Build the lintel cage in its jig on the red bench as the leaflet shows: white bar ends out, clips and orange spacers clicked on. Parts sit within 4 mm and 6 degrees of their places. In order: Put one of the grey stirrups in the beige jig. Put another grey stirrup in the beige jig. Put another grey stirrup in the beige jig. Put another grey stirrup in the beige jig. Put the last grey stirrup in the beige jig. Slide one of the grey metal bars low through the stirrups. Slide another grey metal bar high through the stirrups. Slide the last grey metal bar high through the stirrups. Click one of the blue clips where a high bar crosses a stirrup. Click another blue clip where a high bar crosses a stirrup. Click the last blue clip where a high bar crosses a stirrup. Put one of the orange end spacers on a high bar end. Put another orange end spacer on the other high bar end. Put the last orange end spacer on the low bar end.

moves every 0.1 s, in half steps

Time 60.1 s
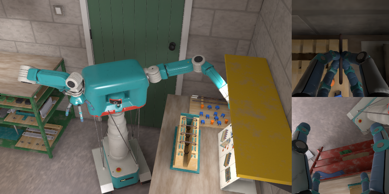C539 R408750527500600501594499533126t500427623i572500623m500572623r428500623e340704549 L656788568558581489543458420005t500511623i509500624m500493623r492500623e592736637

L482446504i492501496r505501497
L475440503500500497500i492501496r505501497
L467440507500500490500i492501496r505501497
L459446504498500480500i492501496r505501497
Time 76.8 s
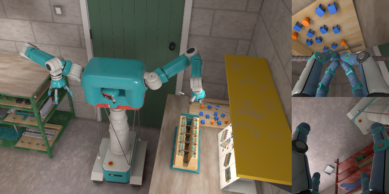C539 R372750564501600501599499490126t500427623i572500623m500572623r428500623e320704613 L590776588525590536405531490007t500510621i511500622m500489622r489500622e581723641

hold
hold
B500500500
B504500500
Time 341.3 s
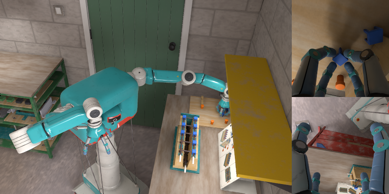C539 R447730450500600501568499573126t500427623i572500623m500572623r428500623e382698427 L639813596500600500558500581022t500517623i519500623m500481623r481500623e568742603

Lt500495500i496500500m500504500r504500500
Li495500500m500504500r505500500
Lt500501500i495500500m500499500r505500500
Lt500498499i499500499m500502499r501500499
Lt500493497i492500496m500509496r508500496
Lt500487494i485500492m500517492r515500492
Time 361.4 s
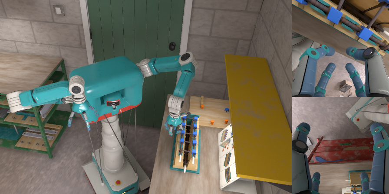C539 R422730489500600501585499552126t500427623i572500623m500572623r428500623e354698485 L541777516501600499590499457033t500523623i523500623m500477623r477500623e563700581

L507498511498498499500 B500500500
L516496522497496498500
L533494543494490495500
L546494558492488491500
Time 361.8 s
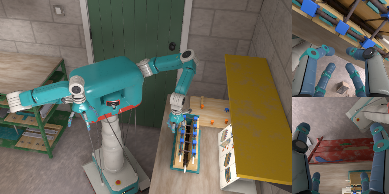C539 R422730489500600501585499552126t500427623i572500623m500572623r428500623e354698485 L547776523504600496592495461033t500523623i523500623m500477623r477500623e566699587

L558496573490484490500
L563496579489482489500
L565494583489482489500
L566494581489482489500
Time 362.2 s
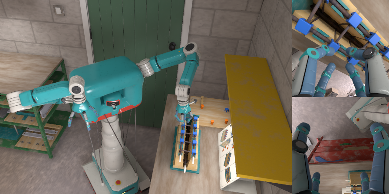C539 R422730489500600501585499552126t500427623i572500623m500572623r428500623e354698485 L561776540513598488595484475033t500523623i523500623m500477623r477500623e572698608

L566496581489482489500e511512607
L566496581487482490500e505522608
L569498581488482493500e501532612
L573502579486482495500
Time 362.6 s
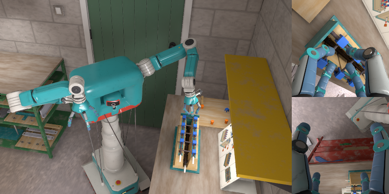C539 R422730490500600501585499552126t500427623i572500623m500572623r428500623e354698485 L577776557521596481597476490033t500523623i523500623m500477623r477500623e574703634

L574504575486482499500
L576506572483482502500
L579508568482482507500
L581512565481482508500
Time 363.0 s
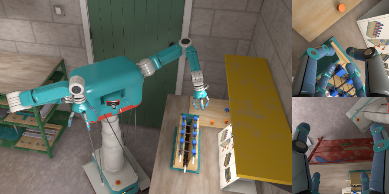C539 R422730490500600501585499552126t500427623i572500623m500572623r428500623e354698485 L594778572522593471598479507033t500523623i523500623m500477623r477500623e569713656

L582514564483482509500
L581516565483482509500
L580520567487480507500
L578524566491480505500
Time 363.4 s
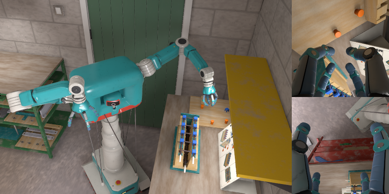C539 R422730490500600501585499552126t500427623i572500623m500572623r428500623e354698485 L612782586520591464596488523033t500523623i523500623m500477623r477500623e564718666

L575526566494482501500
L574528568498482499500
L571530568501480498500
L570530567502480497500
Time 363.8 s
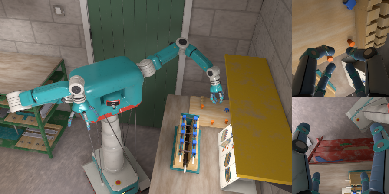C539 R422730490500600501585499552126t500427623i572500623m500572623r428500623e354698485 L629789601526590466592488537033t500523623i523500623m500477623r477500623e564718666

L568532565505482496500
L566532561505482496500
L555536543504486495500
L543540523502490497500
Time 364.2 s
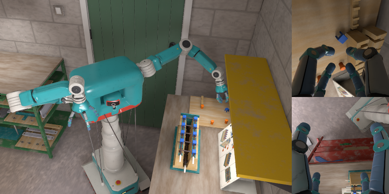C539 R422730490500600501585499552126t500427623i572500623m500572623r428500623e354698485 L642798612531591472587485547033t500523623i523500623m500477623r477500623e568717660

L527534508
L516526499e517506475
L506512499
hold
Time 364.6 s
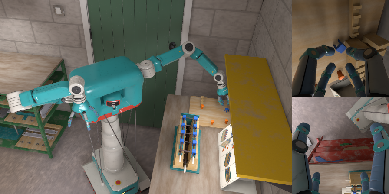C539 R422730490500600501585499552126t500427623i572500623m500572623r428500623e354698485 L646803613532591472586484548033t500523623i523500623m500477623r477500623e571717654

hold
hold
hold
hold
L502508497
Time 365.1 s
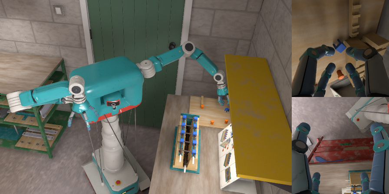C539 R422730490500600501585499552126t500427623i572500623m500572623r428500623e354698485 L646803613532591472586484548033t500523623i523500623m500477623r477500623e571717654

L508520493501502498500
L512532491501504498500
L513538490501504498500
L512534491
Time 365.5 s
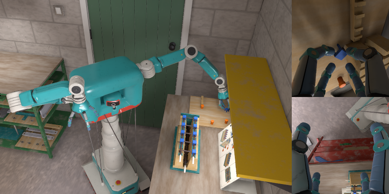C539 R422730489500600501585499552126t500427623i572500623m500572623r428500623e354698485 L648811610532591473587483546033t500523623i523500623m500477623r477500623e575720647

L508524493501502498500
L504512495
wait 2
L499496502
Lt500495500i496500500m500504500r504500500
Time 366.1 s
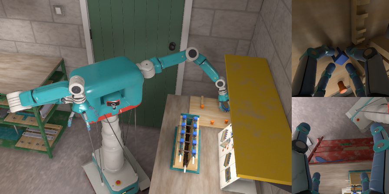C539 R422730489500600501585499552126t500427623i572500623m500572623r428500623e354698485 L649813610533591473587482545033t500523623i523500623m500477623r477500623e577722645

Lt500494500i495500500m500505500r505500500
Lt500494500i495500500
Lt500496500i495500500m500505500r505500500
Lt500497498i496500498m500504498r504500498
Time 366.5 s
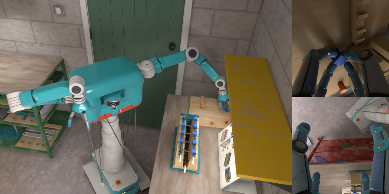C539 R422730489500600501585499552126t500427623i572500623m500572623r428500623e354698485 L649813610533591473587482545022t500517624i518500623m500482623r481500623e577722645

Lt500494497i491500496m500509496r509500496
L499498502i494500497m500507497r507500497
L490496510t500496498m500506498r505500498
L479496517
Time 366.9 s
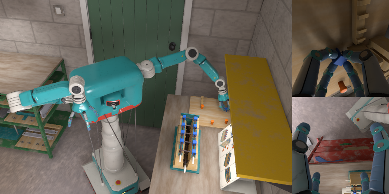C539 R422730489500600501585499552126t500427623i572500623m500572623r428500623e354698485 L648813610532591473587482545019t500515622i515500622m500483623r483500622e576722646

L477496520r505500498
L478500518
L487500510
Lt500497499i497500499m500505498r503500499
